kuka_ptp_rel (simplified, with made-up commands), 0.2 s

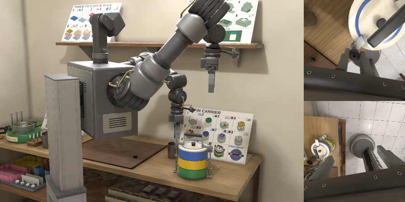R joints 151 34 -121 118 -75 46 -154, 414 -263 515, 0 0 -100, -64 -77 0, 110. L joints 100 15 -112 102 -69 5 155, 499 115 204, 0 0 -100, -37 -93 0, 25. Torso joints 812. Camera -431 -1314 715, 47 86 -19, 88 -48 0

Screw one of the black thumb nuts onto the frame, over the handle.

L: PTP_REL {A1 -0.55, A2 -0.08, A3 -0.21, A4 -0.36, A5 0.23, A6 -0.45, A7 -0.27}
L: GRIP(0.0)
